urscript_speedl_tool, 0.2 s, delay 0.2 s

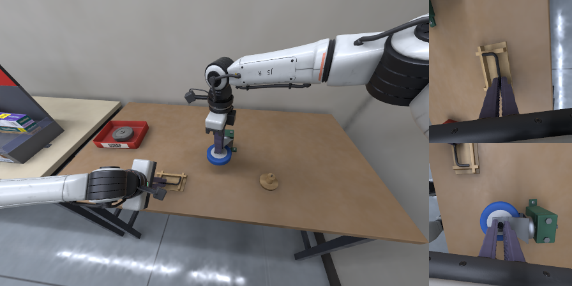R 17 395 358, 1 100 0, 29 0 96, 12. L -195 494 272, 7 87 49, -11 50 -86, 6. Base. Head 0 46. Camera 520, 0 72 69, 100 0 0

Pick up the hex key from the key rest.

speedl(in_tool([-0.001, 0.000, -0.002, 0.00, 0.00, 0.06]), a=5) # right
rq_move(211) # right
speedl(in_tool([0.001, -0.013, -0.022, 0.00, 0.00, 0.00]), a=5) # left
rq_move(255) # left
set_base([0.000, 0.000, 0.00])
set_head([0.00, 0.00])
